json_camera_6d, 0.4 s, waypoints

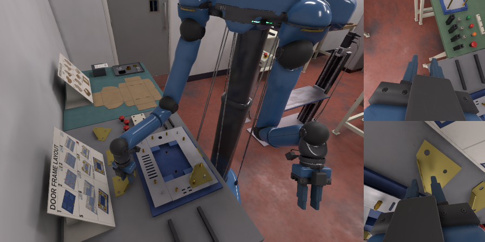R -260 277 926, -3 77 64, -92 -27 27, 30. L 395 261 604, -3 100 7, -100 -3 -1, 30. Base. Camera 861, 3 -77 -64
{"right": {"position": [-0.260, 0.277, 0.926], "rotation": [-0.379, 0.586, -0.716, -0.925, -0.265, 0.273], "gripper": 0.030}, "left": {"position": [0.395, 0.261, 0.604], "rotation": [0.010, 0.075, -0.997, -1.000, -0.028, -0.012], "gripper": 0.030}, "base": [0.000, 0.000, 0.000]}

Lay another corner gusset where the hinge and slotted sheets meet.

{"right": {"position": [-0.256, 0.303, 0.941], "rotation": [-0.366, 0.592, -0.718, -0.930, -0.256, 0.263], "gripper": 0.030}, "left": {"position": [0.395, 0.260, 0.604], "rotation": [0.010, 0.075, -0.997, -1.000, -0.028, -0.012], "gripper": 0.030}, "base": [0.000, 0.000, 0.000]}
